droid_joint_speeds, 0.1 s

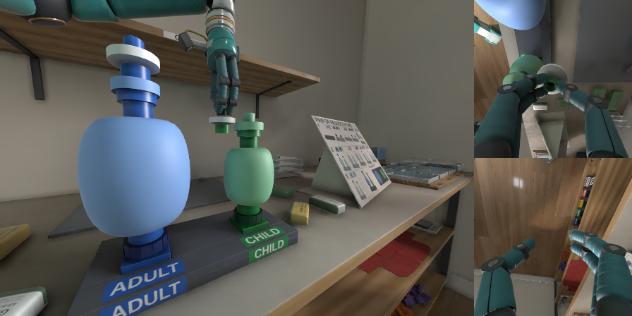R joints 113 101 -79 121 104 -85 -11, 431 -337 126, 0 0 -100, 55 84 0, 56, tips 0 -37 146, 12 36 147, -12 36 147. L joints 131 64 -73 94 -69 102 102, 511 148 252, -1 -1 -100, 76 65 -2, 10, tips 0 13 144, 12 -15 146, -12 -14 146. Torso joints 359. Base. Camera 181 24 183, 96 26 -11, 26 -97 0

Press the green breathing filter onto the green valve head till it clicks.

[-0.02, 0.00, -0.01, 0.01, -0.01, 0.02, 0.00, 0.55, 0.000, 0.000, 0.000, 0.000, 0.000, 0.000, 0.000, 0.000, 0.000, 0.57, -0.26, -0.24, -0.35, 0.36, 0.13, 0.84, 1.00, 0.000, 0.000, 0.000, 0.000, 0.000, 0.000, 0.000, 0.000, 0.000, 0.008, 0.000, 0.000, 0.00]
